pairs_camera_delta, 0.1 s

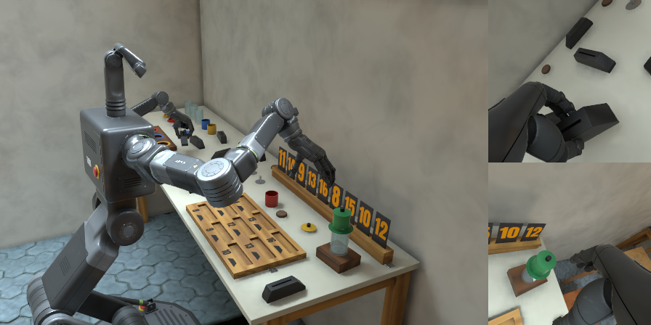R 200 46 1300, 1 92 40, 92 15 -36, 96, tips 15 -12 123, 21 106 124, 4 106 125, -13 107 122, -28 104 102. L -301 -133 2198, 0 92 40, -98 8 -19, 27, tips 15 -24 124, 24 -66 125, 6 -66 125, -10 -41 59, -21 -40 53. Base. Camera 850, -1 -92 -40

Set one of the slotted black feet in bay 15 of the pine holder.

R: position x=+0 y=+0 z=+0 | L: position x=+19 y=+15 z=-53 rotation rx=-0.6 ry=-7.1 rz=-3.4 grip=-14 thumb thumb_x=+1 thumb_y=-17 thumb_z=-4 index index_x=-1 index_y=+9 index_z=-3 middle middle_x=+0 middle_y=+9 middle_z=-3 ring ring_x=+0 ring_y=+0 ring_z=-1 little little_x=+0 little_y=+0 little_z=-1
